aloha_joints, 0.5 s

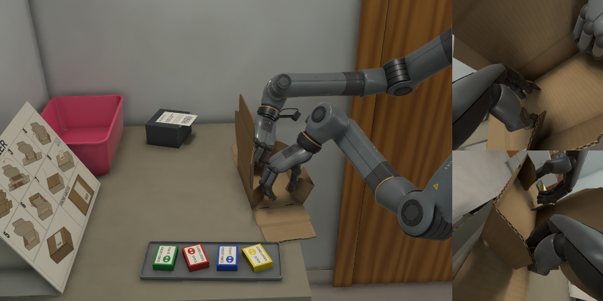R joints 35 25 -28 72 79 -66 -96, 636 -91 800, 39 19 -90, -28 96 8, 0, tips 16 37 122, 24 50 123, 6 51 122, -13 57 119. L joints 21 12 -50 96 -15 -95 84, 530 47 824, 2 1 -100, -85 -52 -3, 42, tips 16 -17 124, 26 -76 125, 6 -76 125, -15 -76 121. Torso joints 673. Base. Camera 315 1142 1577, 27 -82 -50, -95 -30 -3
[0.360, 0.208, -0.869, 1.669, -0.261, -1.662, 1.458, 0.44, 0.016, -0.017, 0.124, 0.026, -0.076, 0.125, 0.006, -0.076, 0.125, -0.015, -0.076, 0.121, 0.614, 0.440, -0.482, 1.248, 1.371, -1.160, -1.683, 0.00, 0.016, 0.037, 0.122, 0.024, 0.050, 0.123, 0.006, 0.051, 0.122, -0.013, 0.057, 0.119, 0.673, 0.000, 0.000, 0.000]

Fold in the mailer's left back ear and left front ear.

[0.304, 0.296, -0.851, 1.768, -0.240, -1.656, 1.446, 0.68, 0.017, -0.002, 0.123, 0.028, -0.090, 0.124, 0.006, -0.085, 0.125, -0.016, -0.085, 0.121, 0.627, 0.420, -0.492, 1.190, 1.372, -1.150, -1.717, 0.00, 0.022, 0.073, 0.102, 0.023, 0.032, 0.113, 0.006, 0.044, 0.118, -0.014, 0.056, 0.119, 0.672, 0.000, 0.000, 0.000]
